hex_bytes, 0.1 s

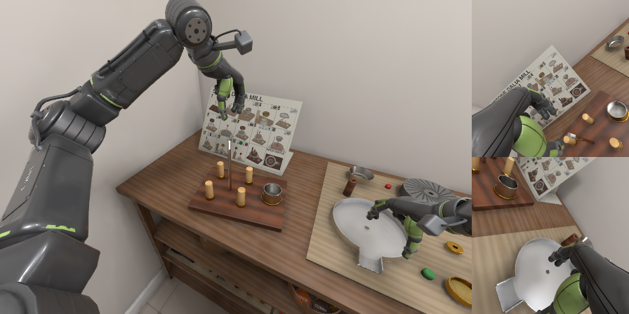R 375 427 276, 1 100 -1, -14 1 99, 89, tips 15 -5 124, 24 99 125, 6 99 125, -10 40 66, -21 39 60. L -14 201 486, -1 100 0, -54 0 -84, 40, tips 15 -19 124, 24 -74 125, 6 -74 125, -10 -40 66, -21 -39 59. Base. Head 28 36. Camera 525, 0 58 81, 100 0 0

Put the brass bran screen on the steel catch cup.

7297378168008008001118008008008008008008008008008008008008008008008068007FE800800800958800800800800800800800800800800800800800800800800800800800800
